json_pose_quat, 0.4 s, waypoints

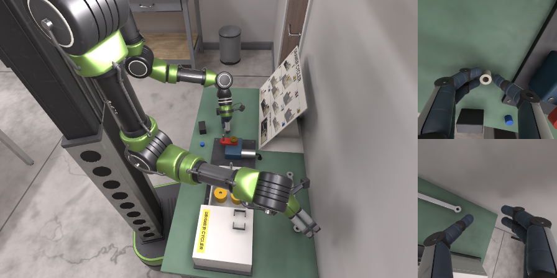R 482 -455 195, 54 -32 -78, 12 -88 45, 48, tips 0 -33 145, 12 32 147, -12 32 147. L 386 102 16, 0 0 -100, -9 -100 0, 20, tips 0 18 145, 12 -18 146, -12 -20 146. Base. Camera 224 -687 901, 6 64 -76, 98 -18 -8
{"right": {"position": [0.482, -0.455, 0.195], "rotation": [0.206, 0.934, 0.123, 0.263], "gripper": 0.048, "thumb": [0.000, -0.033, 0.145], "index": [0.012, 0.032, 0.147], "middle": [-0.012, 0.032, 0.147]}, "left": {"position": [0.386, 0.102, 0.016], "rotation": [0.001, -0.999, 0.046, -0.001], "gripper": 0.020, "thumb": [0.000, 0.018, 0.145], "index": [0.012, -0.018, 0.146], "middle": [-0.012, -0.020, 0.146]}, "base": [0.000, 0.000, 0.000]}

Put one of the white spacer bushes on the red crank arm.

{"right": {"gripper": 0.049, "index": [0.012, 0.033, 0.147]}, "left": {"position": [0.386, 0.101, 0.014], "rotation": [0.001, -0.999, 0.046, 0.000], "gripper": 0.011, "thumb": [0.000, 0.015, 0.145], "index": [0.012, -0.015, 0.147], "middle": [-0.012, -0.014, 0.146]}}
